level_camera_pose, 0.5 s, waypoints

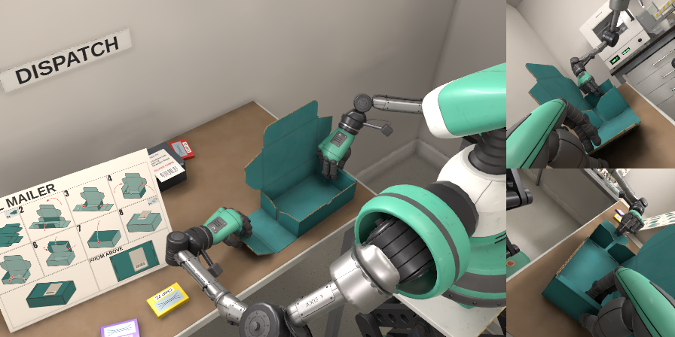R 242 1095 1120, 0 100 -1, -71 0 -70, 3, tips 16 35 124, 24 53 125, 7 53 125, -11 43 56, -22 42 51. L -6 1097 907, 45 80 41, -59 60 -54, 15, tips 15 -13 127, 22 -45 121, 6 -42 120, -10 -40 64, -21 -39 58. Base. Camera 1137, 1 69 72, 100 -1 0
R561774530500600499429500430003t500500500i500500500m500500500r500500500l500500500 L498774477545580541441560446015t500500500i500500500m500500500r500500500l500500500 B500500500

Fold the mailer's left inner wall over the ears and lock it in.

R561774530500600500429500430000t504540477i494479490m497484490l501499500 L499773477544580540441560446000t505454481i494517493m498516491r500500494l501500495
